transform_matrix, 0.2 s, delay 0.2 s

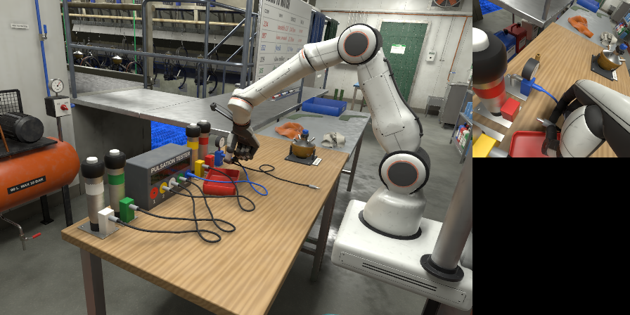R 659 -125 57, 19 21 -96, -4 -97 -23, 0, tips 24 54 153, 26 81 156, 9 64 89, -14 62 79, -31 59 72. Base. Camera 132 935 531, 40 -85 -35, -89 -45 8
matrix: 0.980 -0.036 0.195 0.659 -0.078 -0.974 0.214 -0.125 0.182 -0.225 -0.957 0.057; gripper: 0.000; thumb: 0.024 0.054 0.153; index: 0.026 0.081 0.156; middle: 0.009 0.064 0.089; ring: -0.014 0.062 0.079; little: -0.031 0.059 0.072
base: 0.000 0.000 0.000

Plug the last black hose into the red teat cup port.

matrix: 0.976 -0.068 0.209 0.686 -0.111 -0.974 0.198 -0.122 0.190 -0.217 -0.958 0.049; thumb: 0.030 0.079 0.138; index: 0.031 0.057 0.140; middle: 0.009 0.065 0.088; ring: -0.014 0.061 0.078
